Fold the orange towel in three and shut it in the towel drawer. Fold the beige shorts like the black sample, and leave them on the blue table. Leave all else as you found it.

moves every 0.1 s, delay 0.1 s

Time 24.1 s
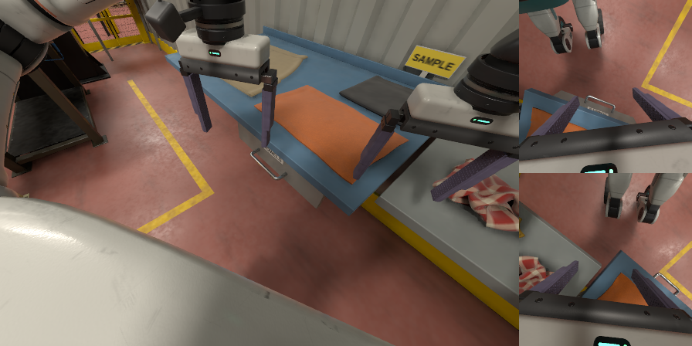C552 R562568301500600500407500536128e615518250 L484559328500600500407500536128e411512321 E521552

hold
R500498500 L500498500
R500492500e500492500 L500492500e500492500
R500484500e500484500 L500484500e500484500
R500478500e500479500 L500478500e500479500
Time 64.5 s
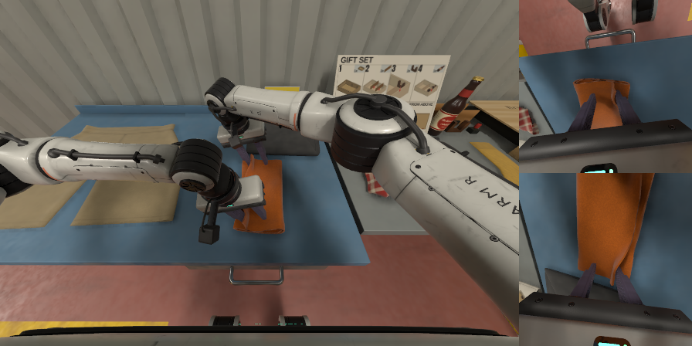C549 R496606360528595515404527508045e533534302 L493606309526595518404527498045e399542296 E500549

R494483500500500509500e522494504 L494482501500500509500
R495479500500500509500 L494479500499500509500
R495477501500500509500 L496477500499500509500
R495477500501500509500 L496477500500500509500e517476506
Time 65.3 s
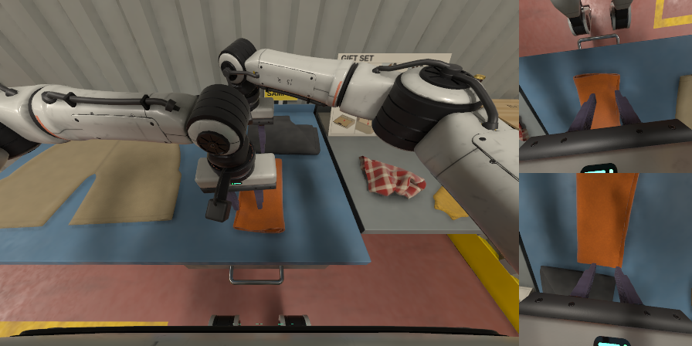C549 R493591360509598517401507508045e548526305 L490592309506598518400507498045e411528301 E500549

hold
R500500500 L500500500
B500500498
B499500491
B497500480
R501500500 L501500500 B495500469
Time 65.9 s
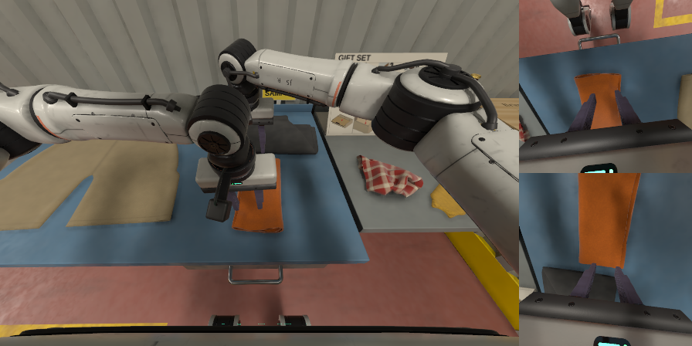C549 R493592360509598517401508508045e548526305 L490592309506598518400507498045e410528301 E500549

R501500500500500501500 B493500459
R501500500 L501500500 B492500450
B491501442
R501500500 B490501436
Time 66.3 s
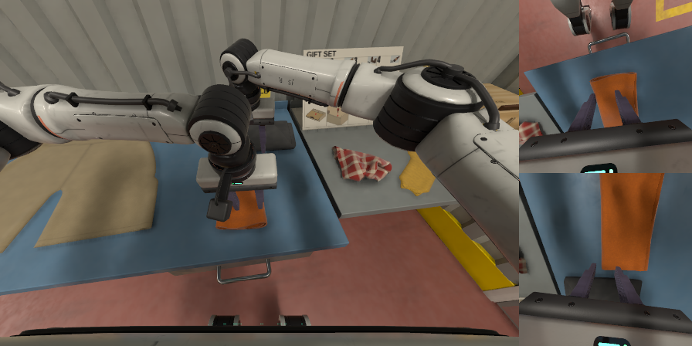C549 R493592360508598517401507508045e547526307 L490592309506598518400507498045e409528300 E500549

B489501430
B489501426
R500500500500501500500 L501500500 B488501423
R500500500 B488501422
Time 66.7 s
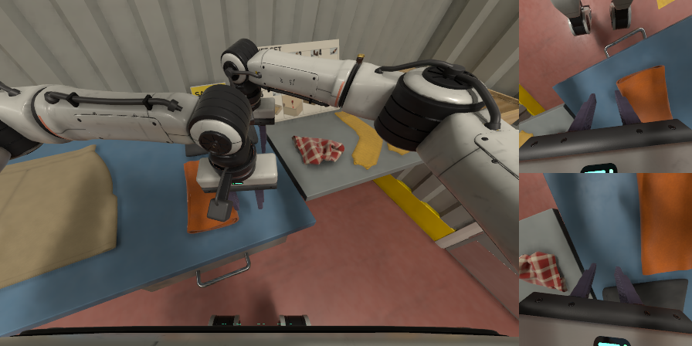C549 R493592360508598517401507508045e547526307 L490592309506598518400507498045e408528299 E500549

B488501422
B488500424
B489500428
B490501432
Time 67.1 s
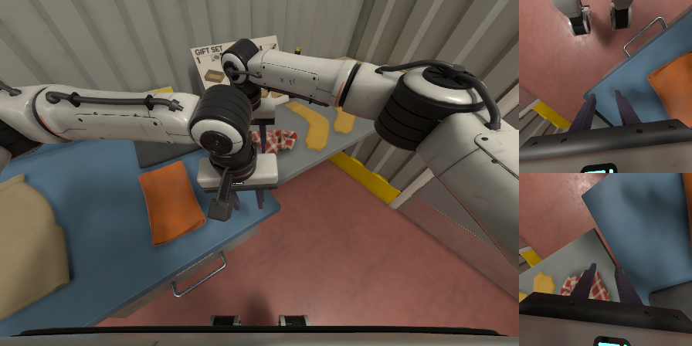C549 R493592360508598517401506509045e547526307 L490592309506598518400507498045e409528300 E500549

B490501438
L499500500 B491500445
B493500453
R499500500 B495500463
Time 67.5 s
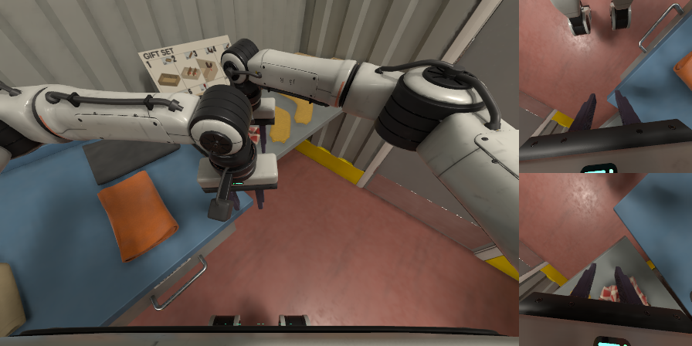C549 R493592360508598517401506509045e547527306 L490592309506598518400507498045e409528300 E500549

L499500500 B496500473
B497500483
R499500500500499499500 L499500500 B498500493
B493500499
